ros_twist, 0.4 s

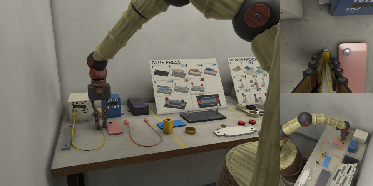R 585 398 859, 0 0 -100, -10 -100 0, 12. Camera -235 524 1235, 90 -34 -28, -35 -94 0

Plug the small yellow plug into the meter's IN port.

twist: {linear: {x: 0.000, y: 0.000, z: 0.019}, angular: {x: 0.00, y: 0.00, z: 0.00}}
gripper: {position: 0.000}
